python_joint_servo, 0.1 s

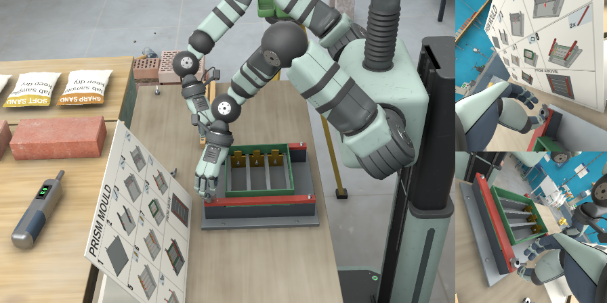R joints 132 17 19 97 -15 -51 -100, 455 -95 105, 1 0 -100, -42 91 0, 22, tips 12 22 104, 20 56 105, 6 56 105, -8 33 55. L joints 140 -13 40 109 60 -26 76, 451 109 104, 1 -2 -100, -40 -92 1, 21, tips 13 -22 104, 20 -57 105, 5 -56 105, -8 -34 55. Torso joints 721. Base. Camera 346 1166 1065, 4 -78 -63, -100 -1 -5
right.servo_j([2.307, 0.288, 0.334, 1.686, -0.266, -0.896, -1.740])
right.gripper.move(0.022)
right.move_thumb(0.012, 0.022, 0.104)
right.move_index(0.020, 0.056, 0.105)
right.move_middle(0.006, 0.056, 0.105)
right.move_ring(-0.008, 0.033, 0.055)
left.servo_j([2.444, -0.231, 0.697, 1.908, 1.048, -0.458, 1.326])
left.gripper.move(0.021)
left.move_thumb(0.013, -0.022, 0.104)
left.move_index(0.020, -0.057, 0.105)
left.move_middle(0.005, -0.056, 0.105)
left.move_ring(-0.008, -0.034, 0.055)
torso.move(0.721)
base.move(0.000, 0.000, 0.000)

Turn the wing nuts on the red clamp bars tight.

right.servo_j([2.250, 0.247, 0.318, 1.633, -0.297, -0.947, -1.822])
right.gripper.move(0.020)
right.move_thumb(0.013, 0.023, 0.104)
right.move_middle(0.006, 0.055, 0.105)
left.servo_j([2.386, -0.251, 0.680, 1.871, 1.059, -0.472, 1.384])
left.gripper.move(0.022)
left.move_thumb(0.012, -0.022, 0.104)
left.move_index(0.020, -0.058, 0.106)
